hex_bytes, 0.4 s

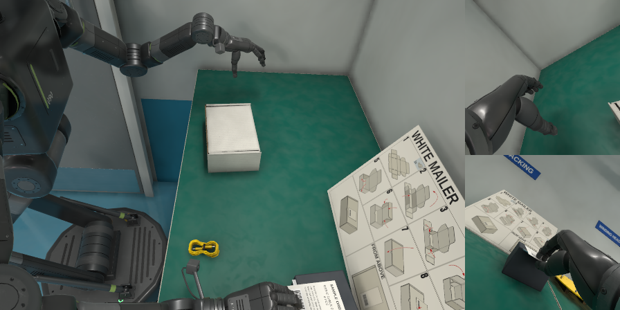R 140 654 232, 82 56 11, 55 -83 7, 3, tips 15 36 125, 21 54 126, 4 55 126, -13 52 122, -28 57 110. L 80 588 1007, 29 95 10, -91 31 -29, 92, tips 15 7 124, 21 -100 125, 4 -100 125, -13 -100 122, -28 -100 105. Base. Camera 1533, 3 71 70, 100 -4 0

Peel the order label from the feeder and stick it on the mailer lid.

800800800800800800FFF80B88F7BD7F577D7CD80B7B47D980A7EA7F57FF7C48018008008008008008000B4800800800800800800800800800800800800800800800800800800
